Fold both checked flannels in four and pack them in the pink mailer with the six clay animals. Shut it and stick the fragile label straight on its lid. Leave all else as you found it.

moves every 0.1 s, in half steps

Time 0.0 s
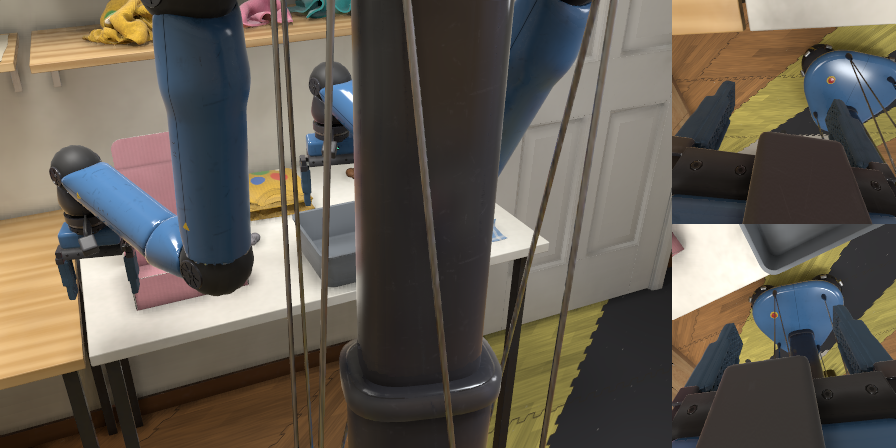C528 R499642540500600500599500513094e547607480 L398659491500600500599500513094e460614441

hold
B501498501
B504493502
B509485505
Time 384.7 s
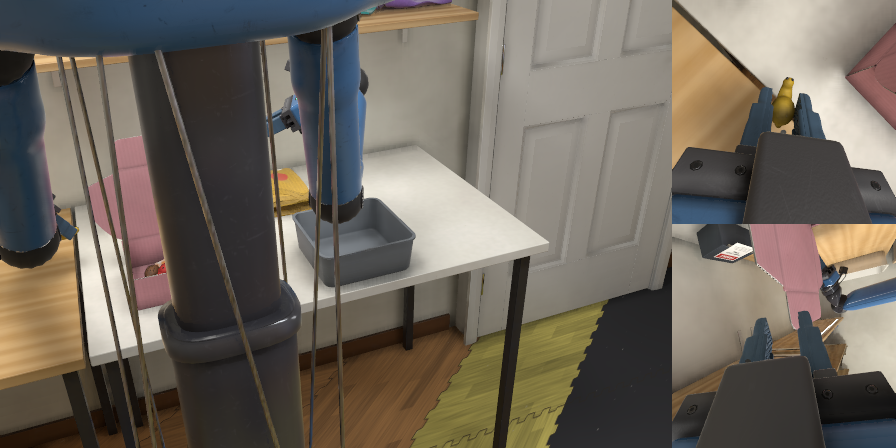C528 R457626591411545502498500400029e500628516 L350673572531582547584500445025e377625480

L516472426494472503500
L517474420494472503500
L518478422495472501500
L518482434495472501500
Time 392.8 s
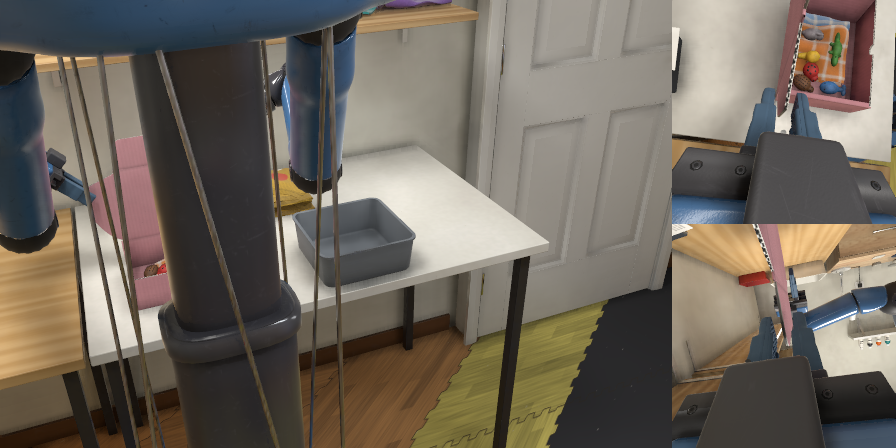C528 R428626590415543468536500407016e491622532 L371651568566571525536500407020e374622486

R479502492 L518500506500500500497
R485500494 L513500505
R493500496
R498500499
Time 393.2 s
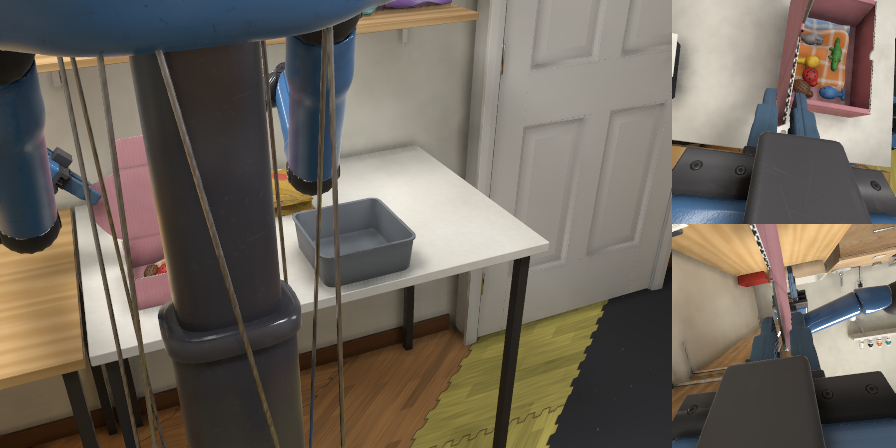C528 R426627588415543468536500407016e490622531 L373651569566571525536500407017e375622487

L500498500
R500498500500500500493 L501498498501500498497
hold
L500500500500500500497
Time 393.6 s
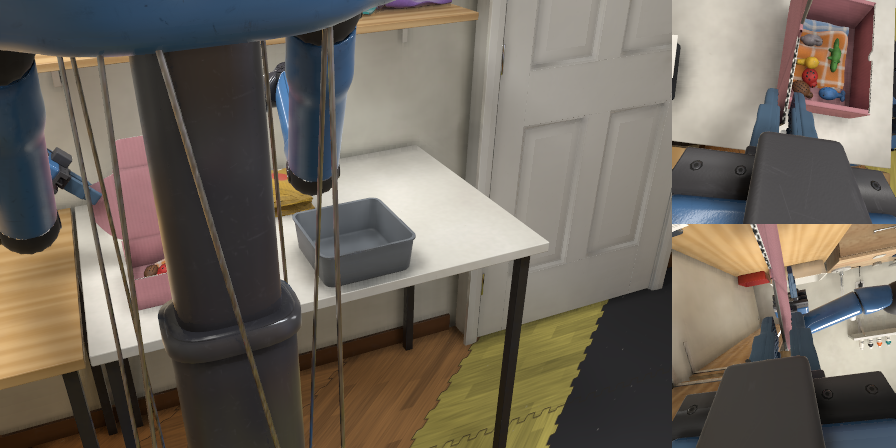C528 R426626589415543468536500407016e490622532 L373651568566570525536500407011e375622486

hold
L500500500500500500497
hold
hold
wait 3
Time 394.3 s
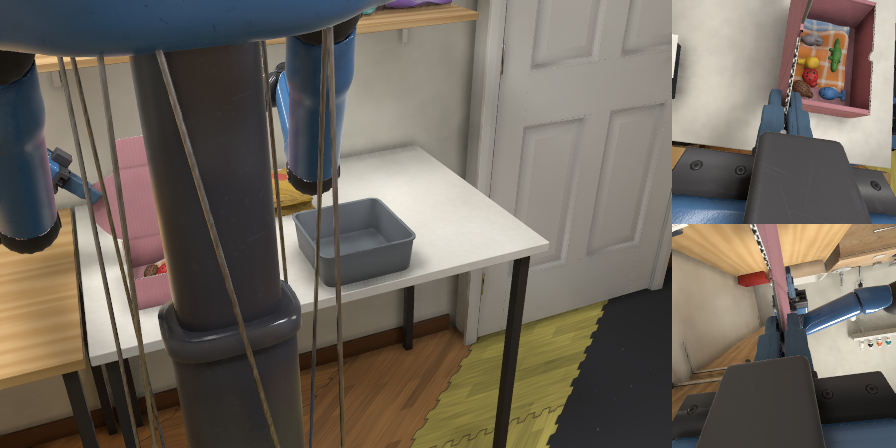C528 R426626589415543468536500407008e490622532 L373651569566571525536500407007e375622487

R500500496508500502500
R502500492517500507500
R503500490524500510500
R504500489531500511500
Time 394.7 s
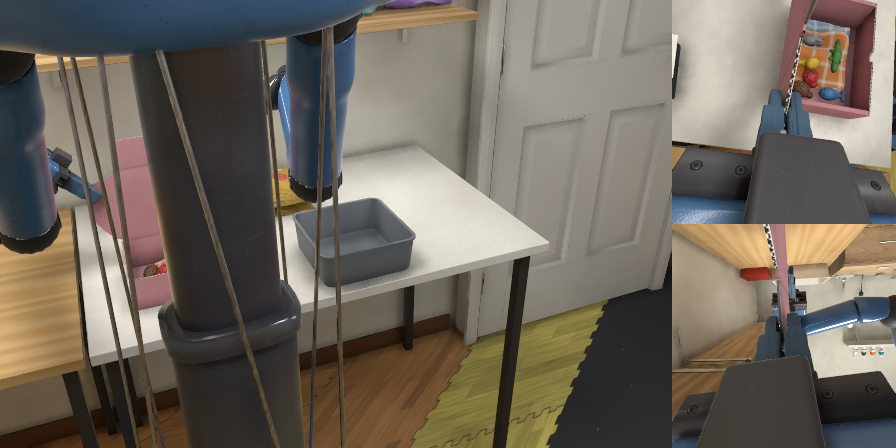C528 R426626587413542474535515408008e491624528 L373651569566571525536500407007e375622487

R505502487532500512500
R504504489531500514500
R504504489532500512500
R504506489532500512500
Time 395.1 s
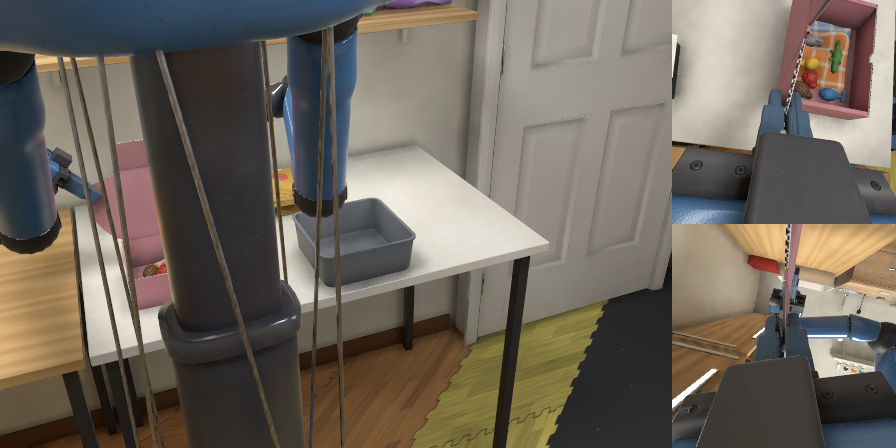C528 R427627584409539484532541415010e493627519 L373651568566571525536500407007e375622486

R503508490532500512500
R503510490532500512500
R504512493532500512500
R504514493532500512500
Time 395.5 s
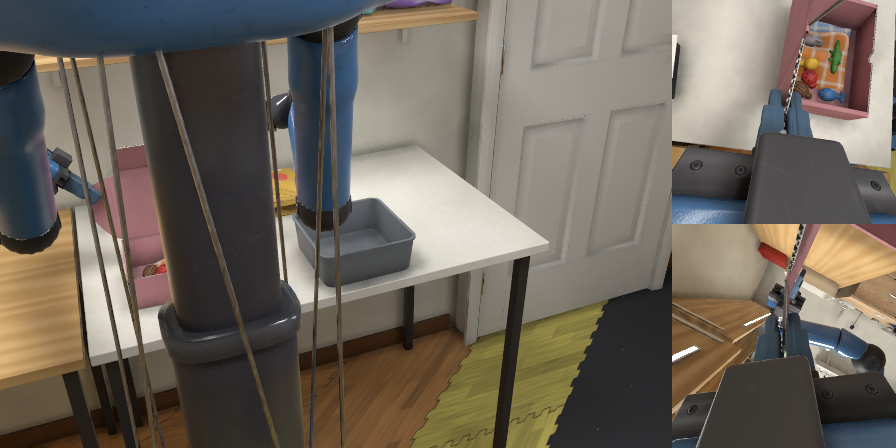C528 R428628582406532492528563428010e494629511 L373651568566571525536500407007e375622486

R504514493532500512500
R503514495533500510500
R503516495535500511500
R503516495532502512500
